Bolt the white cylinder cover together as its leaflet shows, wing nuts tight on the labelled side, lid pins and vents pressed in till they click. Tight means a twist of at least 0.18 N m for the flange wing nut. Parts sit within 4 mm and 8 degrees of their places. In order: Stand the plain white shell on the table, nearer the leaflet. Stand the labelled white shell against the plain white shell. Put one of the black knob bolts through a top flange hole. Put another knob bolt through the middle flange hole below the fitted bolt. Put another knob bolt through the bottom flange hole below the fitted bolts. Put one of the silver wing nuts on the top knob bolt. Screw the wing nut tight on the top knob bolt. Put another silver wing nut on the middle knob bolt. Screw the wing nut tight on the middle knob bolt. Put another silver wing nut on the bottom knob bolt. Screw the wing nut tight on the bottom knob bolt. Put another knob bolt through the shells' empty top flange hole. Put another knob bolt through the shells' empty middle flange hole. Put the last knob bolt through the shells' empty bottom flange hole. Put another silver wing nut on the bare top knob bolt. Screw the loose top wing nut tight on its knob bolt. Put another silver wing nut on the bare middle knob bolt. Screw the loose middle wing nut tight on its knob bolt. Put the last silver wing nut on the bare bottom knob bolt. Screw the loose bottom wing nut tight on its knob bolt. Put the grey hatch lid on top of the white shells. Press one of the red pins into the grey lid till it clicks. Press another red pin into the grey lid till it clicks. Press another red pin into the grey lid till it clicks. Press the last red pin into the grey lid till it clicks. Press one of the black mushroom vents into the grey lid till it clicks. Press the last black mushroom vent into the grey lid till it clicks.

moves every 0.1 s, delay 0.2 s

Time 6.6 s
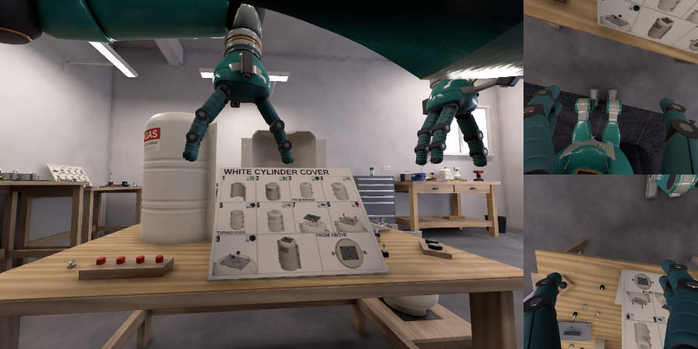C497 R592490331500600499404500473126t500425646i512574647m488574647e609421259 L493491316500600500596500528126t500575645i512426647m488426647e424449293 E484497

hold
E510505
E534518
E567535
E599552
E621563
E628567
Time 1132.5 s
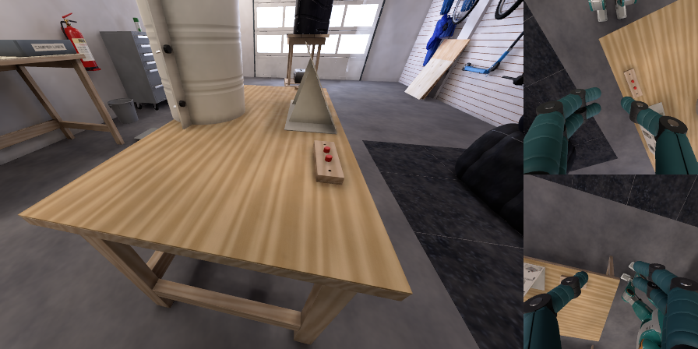C538 R623453291499600499512499401059t500461646i512537647m488538647e624426224 L555456306499600500420500560025t500522645i512479646m488480646e488429316 E526538

Re500511500 L499506500501500499500e500510500
hold
hold
hold
hold
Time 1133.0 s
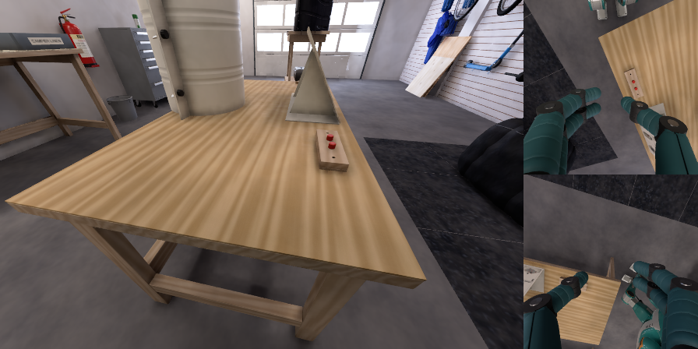C538 R624449292500600500512500401059t500461646i512537647m488538647e624424225 L555452306500600501420500560025t500522645i512479646m488480646e489426317 E526538

hold
R496505503500503501500t500509500i500492500m500492500 L497506502500501500500e493500504
R491512506499506501500t500512500i500488500m500488500e499497501 L492512506501502500500e485497507
R483521512498511501500t500512500i500488500m500488500e498499505 L485521511501505499500e473496513
R477528517498517501500t500504500i500496500m500496500e498504511 L479529516502507498500e464498516
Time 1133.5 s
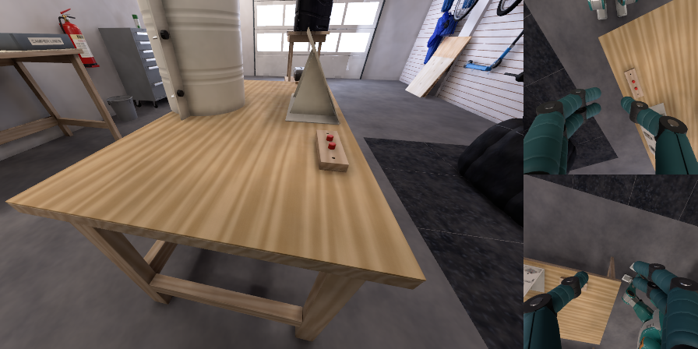C538 R623450292500600500511500401056t500463646i512536647m488536647e624425225 L555453306500600501420500560025t500522645i512479646m488480646e488426318 E526538

R471537522498522501500t500509498i500493499m500494499 L473537521502509498500e460509520
R467541524497524501500t500504500i500496500m500497500 L469542523502511499500e461520521
R465543525497525501500t500503500i500496500m500495500 L468544524502512500500e462524519
R465543525498526501500t500510497i500492498m500491498 L469544524502512500500
R465544525498526500500t500501500i500499500m500498500 L468544524502512500500
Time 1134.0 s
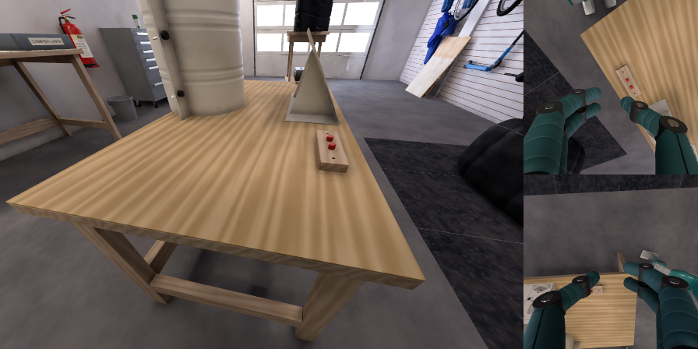C538 R609467302498600496477496403029t500478645i512523646m488524646e623427232 L542470316503600504430499571025t500522645i512479646m488480646e469430327 E526538

R466544525498526500500t500498501 L468544524502512501500
R465543525498526499500 L468544524501513502500
R466542524498526498500 L469544524500513502500
R465543524499526498500 L469544525500513502500
R465543524500526498500 L469543525499513502500
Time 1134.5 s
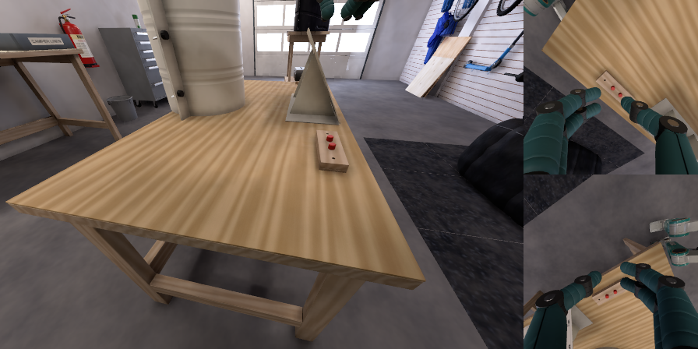C538 R590491315496600493434492426025t500479645i512521646m488520646e616434249 L524495329503600506449496586025t500522645i512479646m488480646e448444333 E526538

R465543524500526498500 L469544524499513502500
R466543525500526498500 L469543524498513502500
R465543525501526498500 L472539522498512502500
R465543524502526497500 L477532519498510501500
R465543524502525497500 L484523513499507500500
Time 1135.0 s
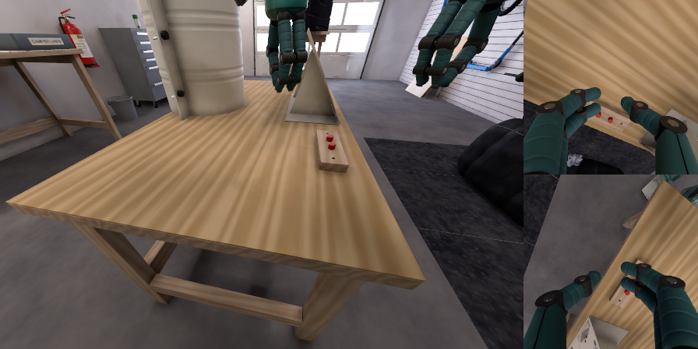C538 R570515329497600493406495466025t500478646i512521646m488521646e603444266 L507519342500600503472498596025t500522645i512479646m488480646e432456333 E526538

R466542524503524498500 L489514508499505500500
R469538521503522499500 L495507503
R474532518503519499500
R482523513503513499500 L500500500
R489514508502508500500
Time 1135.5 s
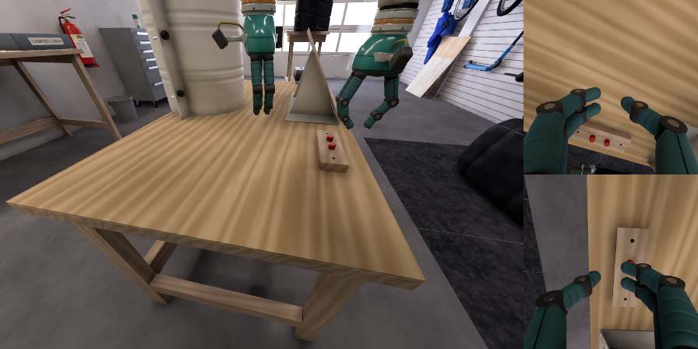C538 R551538342499600497401499512025t500478646i512521646m488521646e583459278 L499531348500600499484501599025t500522645i512479646m488480646e426461331 E526538

R495507504501504500500
hold
hold
hold
hold
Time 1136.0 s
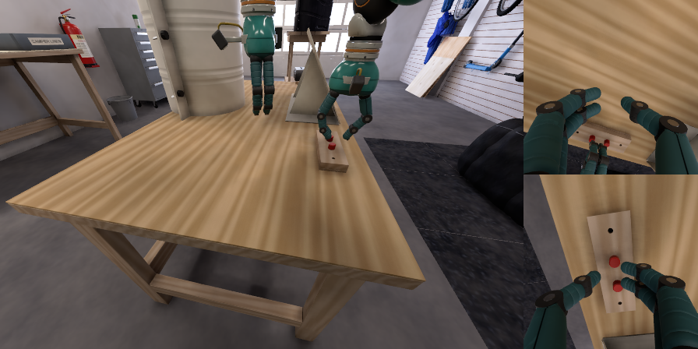C538 R546545346500600499404500526025t500478646i512521646m488521646e575464281 L498531348500600500484500599025t500522645i512479646m488480646e426461331 E526538

hold
R500499500
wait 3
R499502498t500503499i500498500m500499500
R497505496t500511496i500492498m500492498
R496510495t500504499i500497499m500498499
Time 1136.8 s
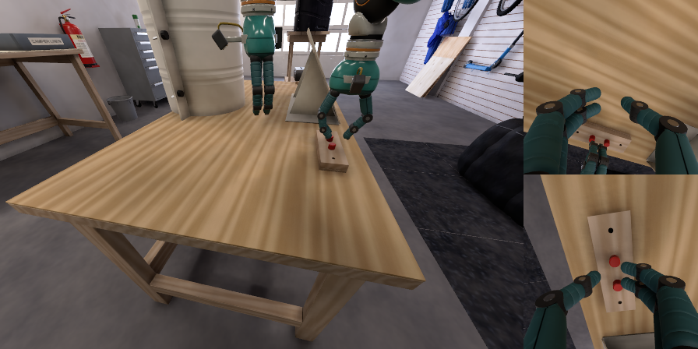C538 R546545346500600500404500526025t500478646i512521646m488521646e575464281 L499531348500600500484500599025t500522645i512479646m488480646e426461331 E526538

R497512495t500511496i500491497m500491497
R498511497t500500501i500499500m500499500
R499508499t500506498i500494499m500494499
Rt500492503i500505502m500505502
Rt500492503i500505502
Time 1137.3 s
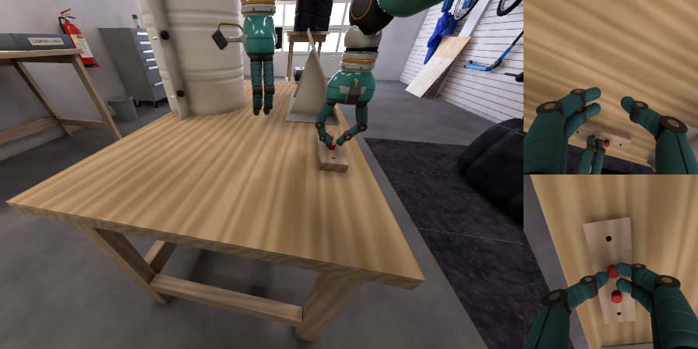C538 R544550344500600500404500526008t500488642i512513644m488514644e575466280 L499531348500600500484500599025t500522645i512479646m488480646e426461331 E526538

Rt500491503i500506502m500505502
Rt500497501i500502501
Rt500504500i500496500m500497500
R501500501i500495500m500495500
Rt500505500i500495500m500495500
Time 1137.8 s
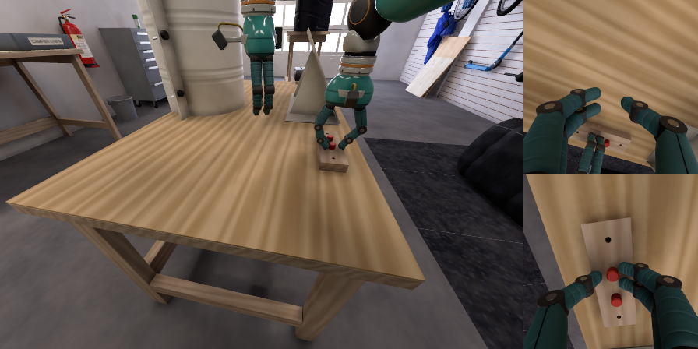C538 R544551343500600500403500526021t500480646i512518647m488518647e575467280 L499531348500600500484500599025t500522645i512479646m488480646e426461331 E526538

Rt500505500i500495500m500495500
Rt500505500i500495500m500495500
Rt500500499i500499500m500495500
Rt500506498i500495498m500496499
Rt500518492i500486494m500488495
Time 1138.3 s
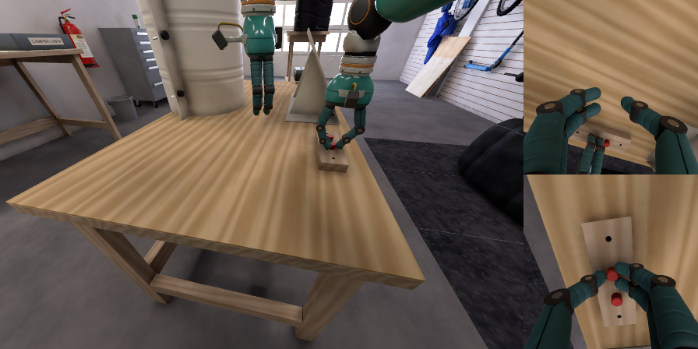C538 R544551344500600500403500526009t500486646i512513647m488512647e575467280 L499531348500600500484500599025t500522645i512479646m488480646e426461331 E526538

Rt500524488i500482491m500484492
R500499500t500521489i500482492
R500497500t500520489i500480491
R500494500
R500492500t500520490
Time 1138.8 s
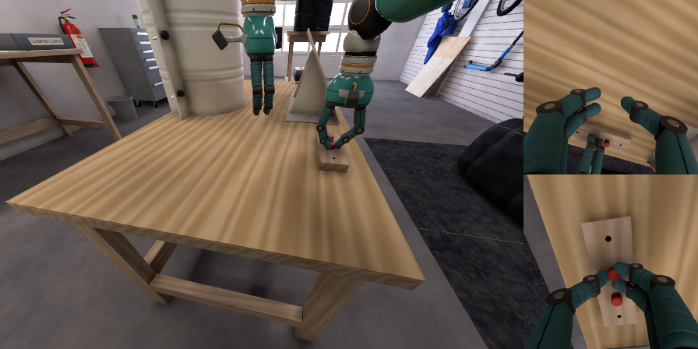C538 R544551344500600500404500526003t500490645i512512647m488508646e575467280 L499531348500600500484500599025t500522645i512479646m488480646e426461331 E526538

R500489501
R500486501
R500485500
R500488500
R500494500
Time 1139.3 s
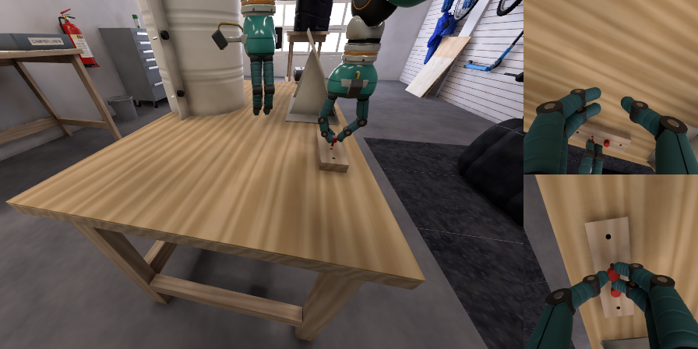C538 R544545344500600500404500526003t500489645i512512647m488508645e576463280 L499531348500600500484500599025t500522645i512479646m488480646e426461331 E526538

R500498500
hold
hold
R500496500
R500491499 L501500500500499500500
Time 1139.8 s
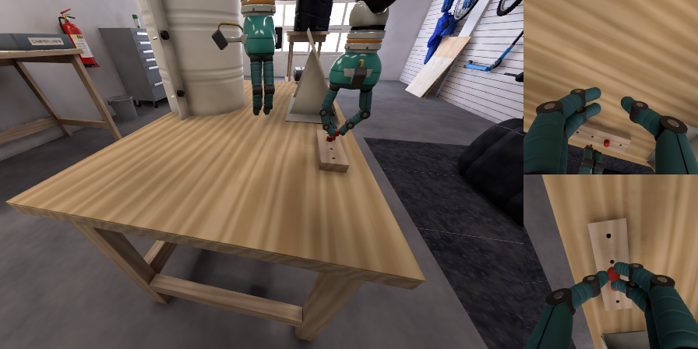C538 R544542344500600500404500526003t500489645i512512647m488508645e577461280 L498531348500600500484500599025t500522645i512479646m488480646e426461331 E526538

R500482496500499501500 L506502501499497500500
R500474491500498501500 L514504503497493501500
R501465483499497502500 L526508505495487501500
R500459476499495503500 L536512507494481501500e539511506
R501454470499493504500t500521489i500478490 L545515509495476502500e551512505
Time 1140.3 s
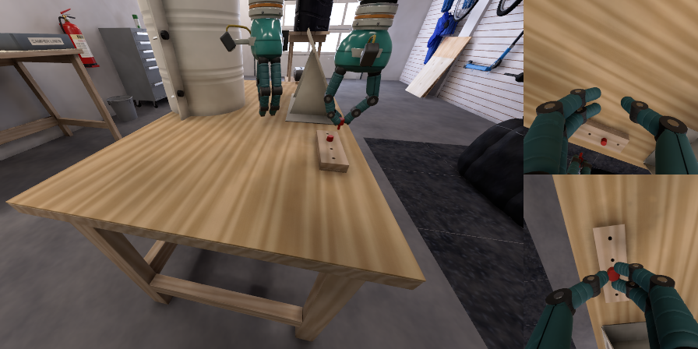C538 R544533341499600500403499524004t500489645i512512647m488508645e581456279 L503532349499600496476503597025t500522645i512479646m488480646e430462332 E526538

R501453465499492504500t500524487i500476488m500484492 L552517510497472503500e559514501
R500452463499491504500t500526485i500474487m500481491 L555519510500471502500e560516496
R500452464499490503500t500528483i500473486m500480490 L554518509503472502500e558512491
R500451463499490502500 L549516508505474501500
R501452463499490501500 L540513507507478500500
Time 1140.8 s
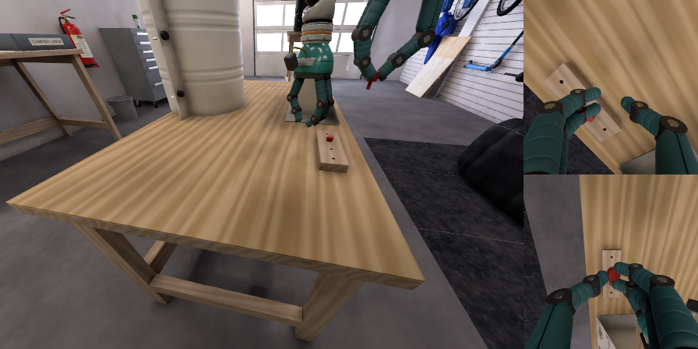C538 R545507323492600499401492510003t500490645i512512647m488508646e596439269 L529541354498600490433506574025t500522645i512479646m488480646e458469333 E526538

R500451463500489501500e513472476 L529509505506484500500
R499451463500488500500 L518506504505491499500
R499451463500488499500 L509503502503496499500
R500453464500488499500
R500452464500488498500
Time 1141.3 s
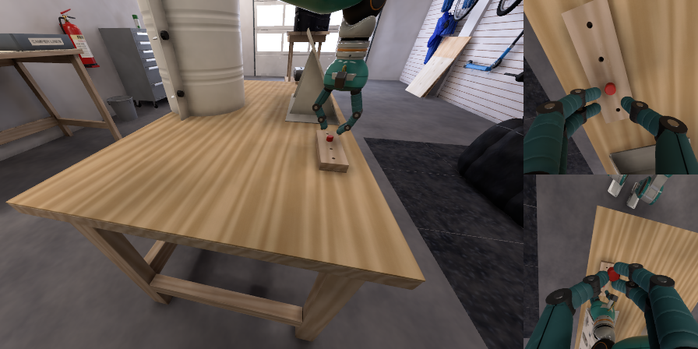C538 R545480303492600498401491489003t500490644i512512647m488508646e605424255 L546546357499600499414500551025t500522645i512479646m488480646e479473327 E526538

R500452464501489497500
R499457468501490496500
R499464473500491496500
R499474481500493497500
R500484488500496498500
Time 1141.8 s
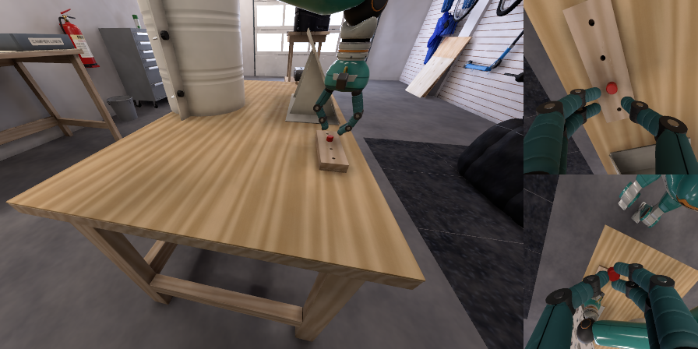C538 R545455284498600500405498469003t500490644i512512647m488508646e608413244 L547547357500600500414500550025t500522645i512479646m488480646e480473327 E526538

R500492494t500525486i500474487m500482492
Rt500519490i500478490m500487494
Ri500479490
hold
Lt500497500i500503500m500502500
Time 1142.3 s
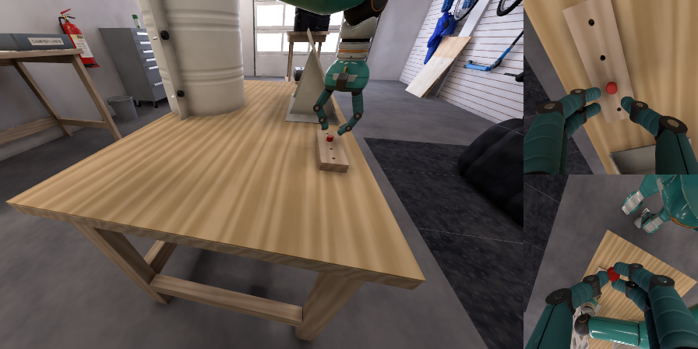C538 R545449279500600500407500464003t500490645i512512647m488508646e607409241 L547547357500600500414500550025t500522645i512479646m488480646e480473327 E526538

L498502499t500494498i500504499m500504499
L496506497t500498500i500502500m500502500
L495510496t500493498i500505499m500506499
L495512496t500485494i500512496m500512496
L497510498t500499500i500502500m500501500
L499507499t500507503i500495502m500495502
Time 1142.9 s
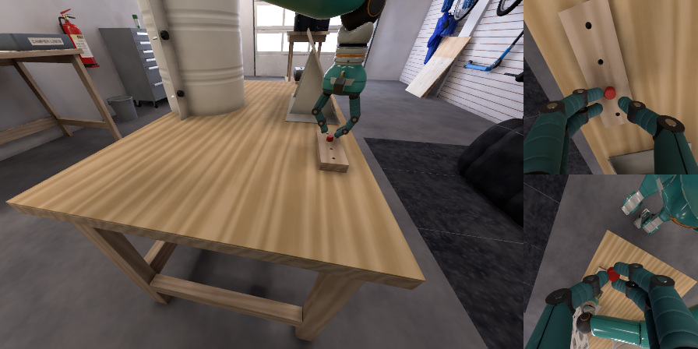C538 R545449279500600500407500464003t500490645i512512647m488508646e607409241 L545549356500600500414500550017t500517644i512483646m488483646e478475328 E526538

Lt500511505i500493503m500492503
L500503500i500495502
Lm500498501
Li500499500
Lt500497501i500504500m500505500
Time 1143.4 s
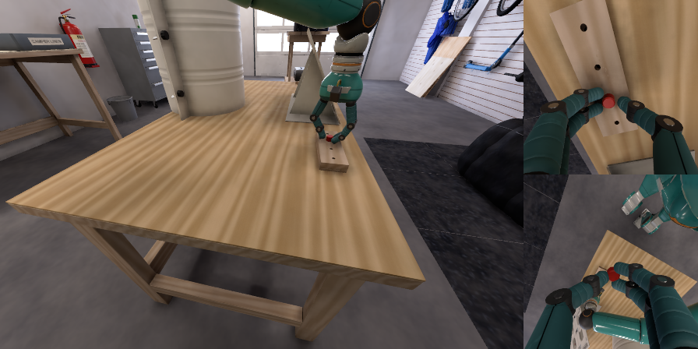C538 R545449279500600500407500464003t500490645i512512647m488508646e607409241 L544552355500600500414500550019t500518645i512482647m488482647e477476328 E526538

Lt500495500i500506500m500506500
L501501501t500495500m500506500
Lt500494500i500506500m500506500
Lt500494500i500501500m500506500
Lt500499499m500504499
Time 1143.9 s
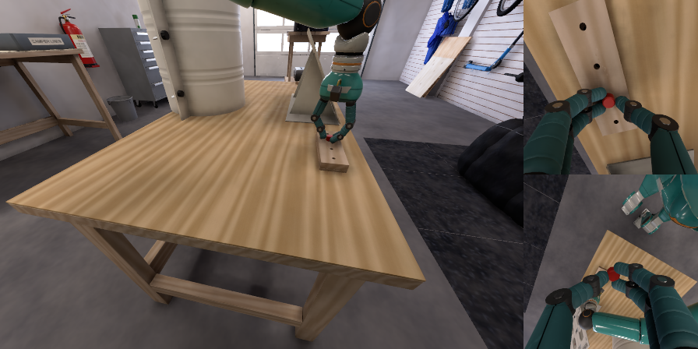C538 R545449279500600500407500464003t500490645i512512647m488508646e607409241 L545552356500600500414500550010t500514646i512487647m488487647e477476328 E526538

Lt500488494i500510495m500510495
Lt500477487i500520491m500518491
Lt500469481i500525487m500524487
L500499500t500471482i500524488m500523488
L500497500t500472483
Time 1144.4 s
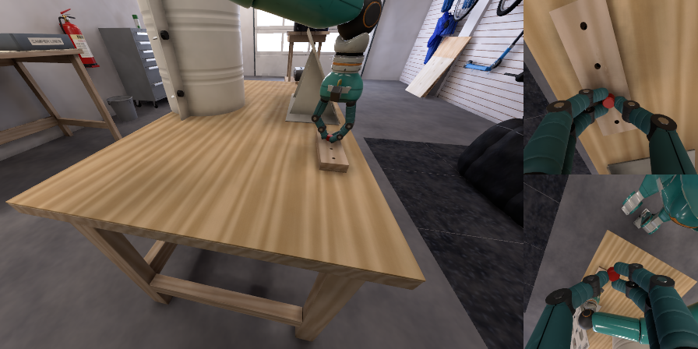C538 R545449279500600500407500464003t500490645i512512647m488508646e607409241 L545552356500600500414500550005t500511645i512489646m488490646e478476327 E526538

L500494500
L500492500
L500488500
L500485500
Rt500519491i500478489 L500485500
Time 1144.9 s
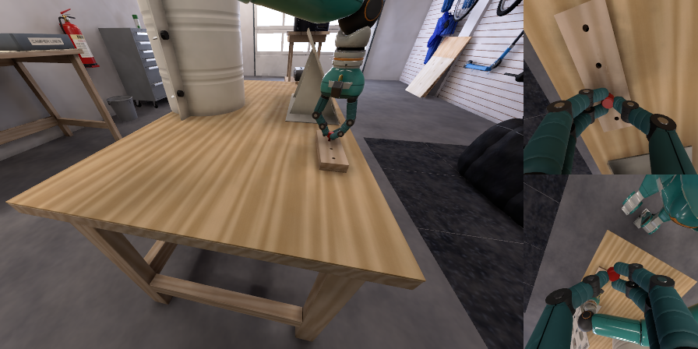C538 R545449279500600500407500464003t500490645i512512647m488508646e607409241 L545549355500600500414500550004t500510644i512489646m488490646e477475328 E526538

L500488500
L500494500
hold
L500500500
hold
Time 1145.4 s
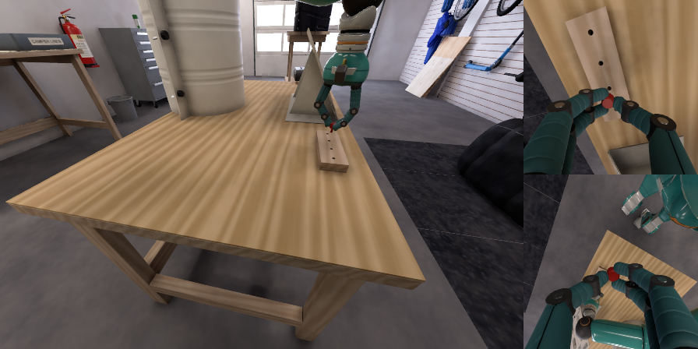C538 R545449279500600500407500464004t500489645i512512647m488508646e607409241 L545543355500600500414500550004t500510644i512489646m488490646e476472329 E526538

L500499500
L500496500
L500492500
L500484500
L500475500500501500500e497483503
Re500498497 L499463500501502500500
L498456499501503500500
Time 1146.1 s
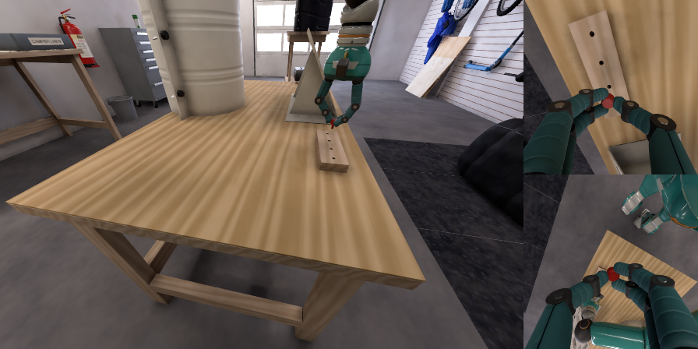C538 R545449279500600500407500464004t500489645i512512647m488508646e607409241 L545540355500600500414500550004t500510644i512489646m488490646e475470329 E526538

L497449498501504499500
L497445498501505499500
L495444497501506500500
L493444496501506500500e495470500
L491445495501506500500e493470499
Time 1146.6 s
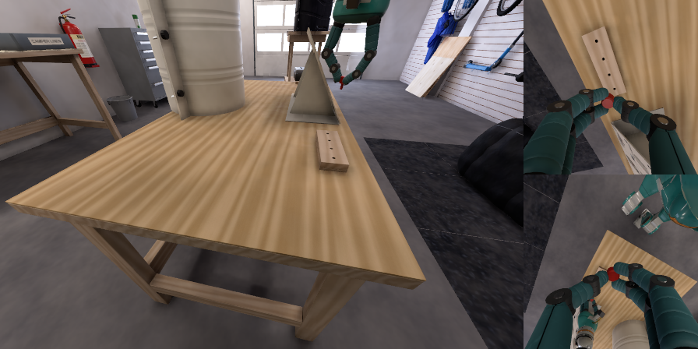C538 R545449279500600500407500464004t500489645i512512647m488508646e607408240 L544514355501600502417500556004t500510644i512489646m488490646e471456331 E526538

L488445494501506500500e491471498
L485447492500506500500e490473498
L483447490500507500500e488474497
L479451488500507500500e484476497
L474454486499508500500e478472495
